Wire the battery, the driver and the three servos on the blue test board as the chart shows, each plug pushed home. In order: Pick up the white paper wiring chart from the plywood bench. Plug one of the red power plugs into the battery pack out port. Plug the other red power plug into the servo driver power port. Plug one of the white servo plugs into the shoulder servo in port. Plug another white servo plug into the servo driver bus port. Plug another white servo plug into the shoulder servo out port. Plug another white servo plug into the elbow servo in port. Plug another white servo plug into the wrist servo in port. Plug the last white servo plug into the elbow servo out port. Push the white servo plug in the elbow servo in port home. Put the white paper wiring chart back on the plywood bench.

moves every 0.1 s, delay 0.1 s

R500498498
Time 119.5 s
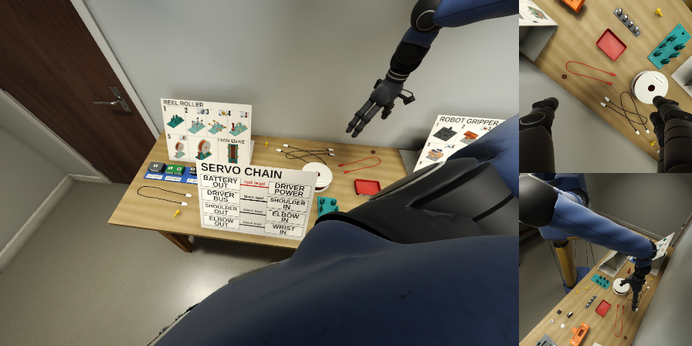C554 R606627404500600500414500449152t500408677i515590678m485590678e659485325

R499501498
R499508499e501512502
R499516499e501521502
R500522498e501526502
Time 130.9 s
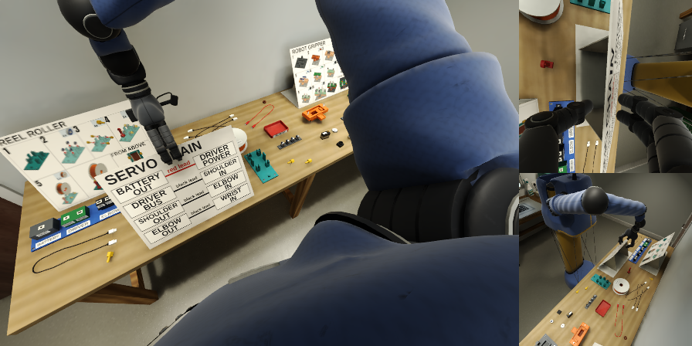C554 R431614351517595474549469419040t500468677i515530678m485530678e519491391

hold
hold
Rt500504500i500496500m500496500
Rt500505500i500495500m500495500
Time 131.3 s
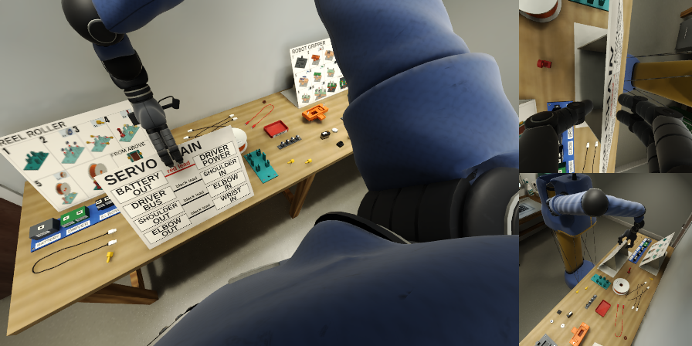C554 R431616350516595474549469419040t500468677i515530678m485530678e519492392

Rt500505500i500495500m500495500
Rt500505500i500495500m500495500
Rt500505500i500495500m500495500
Rt500505500i500495500m500495500
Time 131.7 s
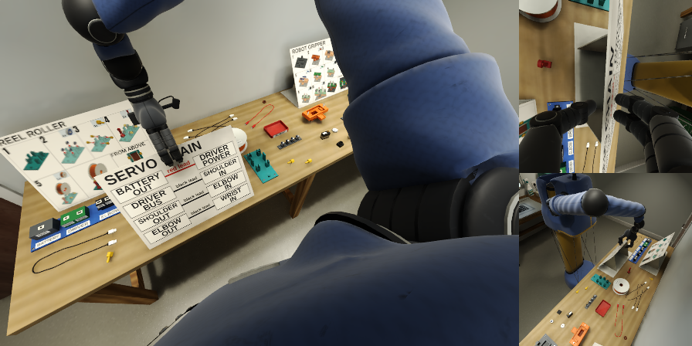C554 R431616350516595474549469419028t500474677i515524678m485524678e519492392

Rt500505500i500495500m500495500
Rt500505500i500495500m500495500
Rt500505500i500495500m500495500
Rt500505500i500495500m500495500
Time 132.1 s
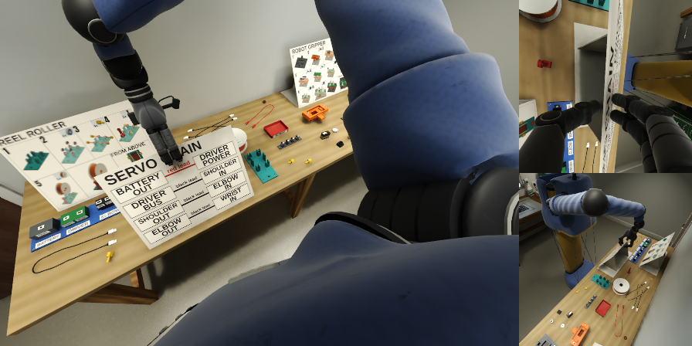C554 R431616350516595474549469419016t500480677i515519678m485518678e519492392

Rt500505500i500495500m500495500
Rt500505500i500495500m500499500
Rt500505500i500500499
Rt500505500i500501499
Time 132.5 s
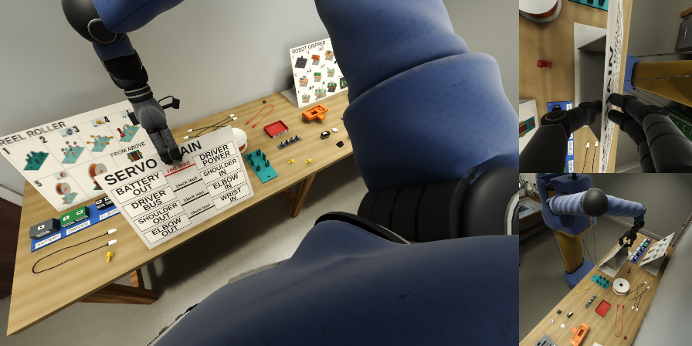C554 R431616350516595474549469419006t500486677i515515679m485515679e519492392

Rt500505500
Rt500505497i500492498m500493498
Rt500513493i500485495m500486495
Rt500521487i500478491m500479490
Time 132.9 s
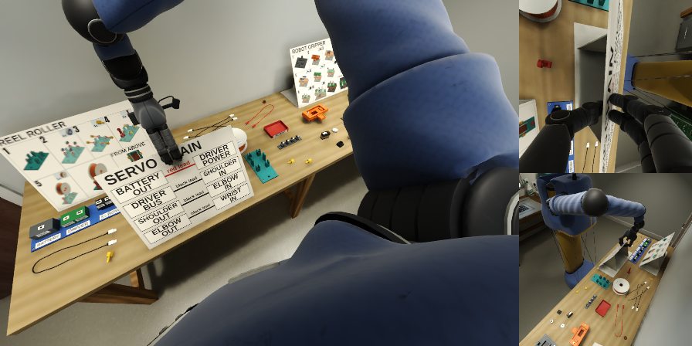C554 R431616350516595473549469419001t500491676i515514678m485515678e519492392

Rt500524486i500479491m500479491
Rt500524486m500480491
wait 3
R503495493
R506492487
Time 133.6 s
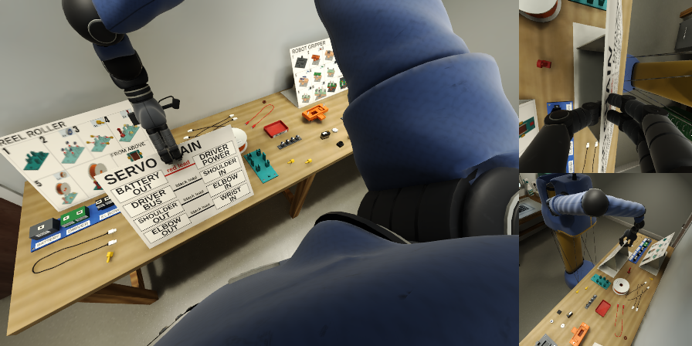C554 R431616350516595473549469419000t500492675i515512677m485512677e519492392

R510489480
R513487474
R515487471e512494500
R514487472e511494499
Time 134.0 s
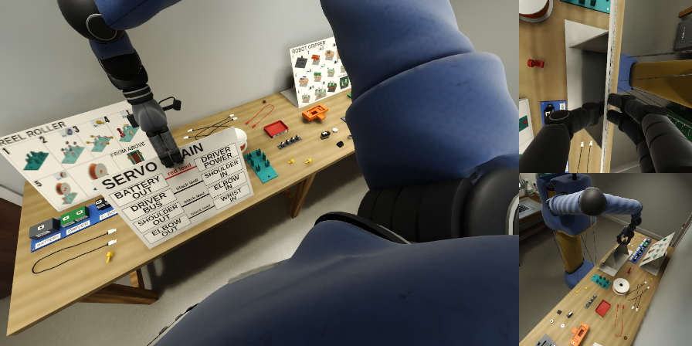C554 R436612343516595474549469419000t500492675i515512677m485512677e522490392

R511485477e510494499
R508479484e511490497
R504464491i500479490e513481493
R501453496e515476490
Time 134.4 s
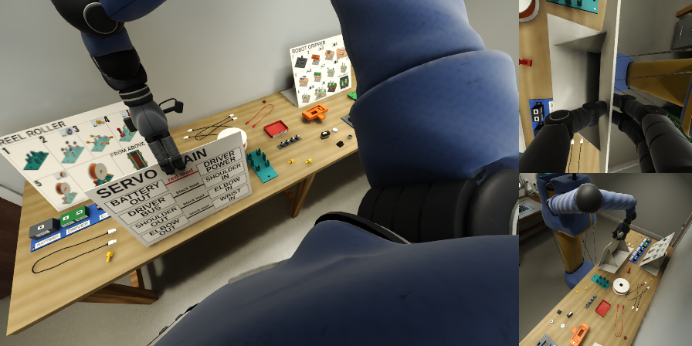C554 R441605333516595474549470418000t500493674i515512678m485512678e526486390

R499451498e514475489
R499457498e511478489
R499469498e508484492
R499482499e504491495
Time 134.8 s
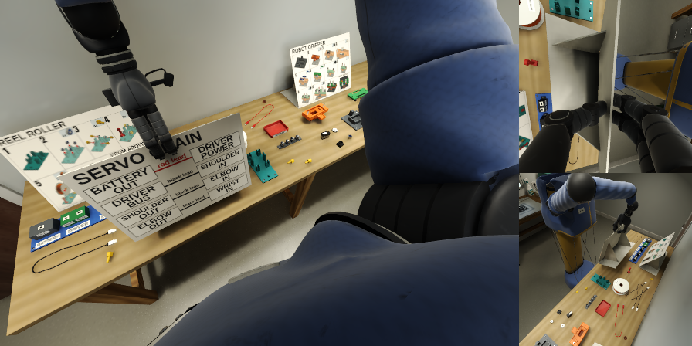C554 R441586333515595474549470418000t500493674i515512677m485512678e532475386

R499491499e502497499
Re501500500
R499499498500500500500
hold
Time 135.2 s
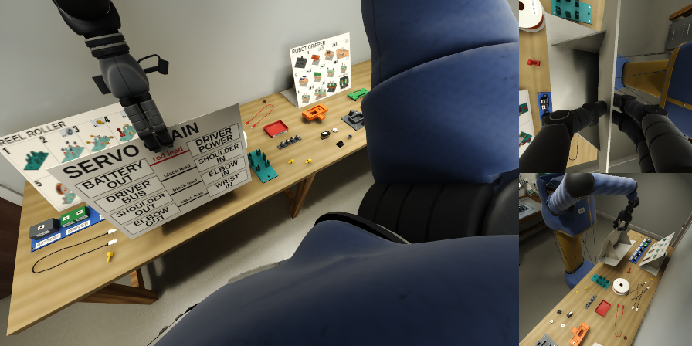C554 R441582333516595474549469419000t500493674i515512677m485512678e533473384

R500498498t500522488
hold
B500500498
B500500494
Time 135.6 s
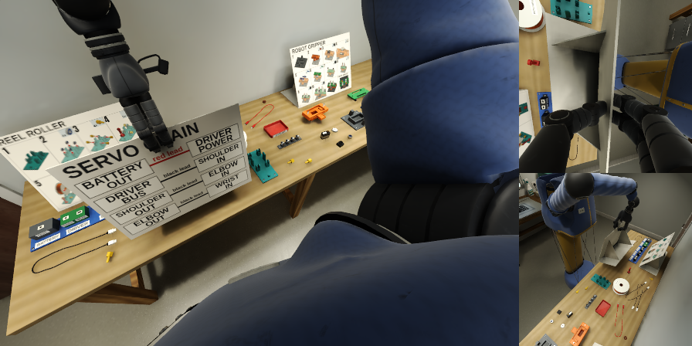C554 R441582333516595474549469419000t500493674i515512677m485512678e533473384

B500500487
B500500480
B500500473
B500500467
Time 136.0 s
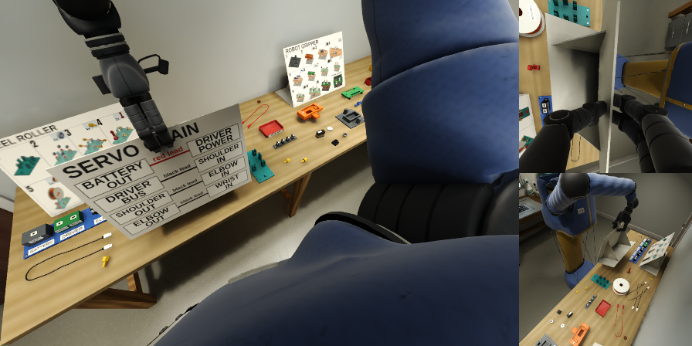C554 R442582333516595474549469419000t500493674i515512677m485512678e533473384

B500500460
B500500454
B500500449
B500500443
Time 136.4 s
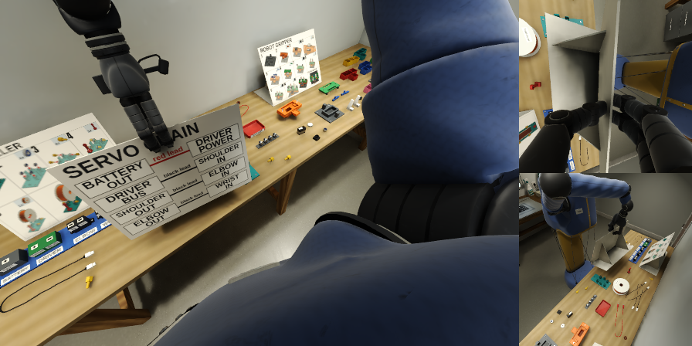C554 R442582333516595474549469419000t500493674i515512677m485512678e533473384

B500500438
Rt500521488i500478489 B500500433
B500500429
B500500426
